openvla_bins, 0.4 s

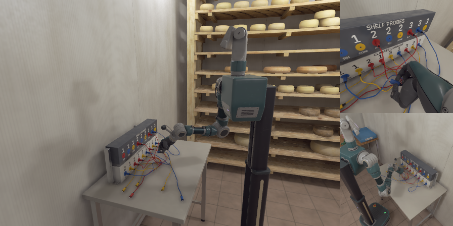R -67 270 1335, -42 91 -7, -35 -9 93, 2, tips 18 34 106, 18 57 108, 6 45 65, -10 42 57, -21 41 52. Base. Camera 733, -2 -96 -27

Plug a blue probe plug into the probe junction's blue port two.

118 104 154 122 183 138 1 128 128 128 128 128 128 128 128 128 128 128 128 128 128 128 128 128 128
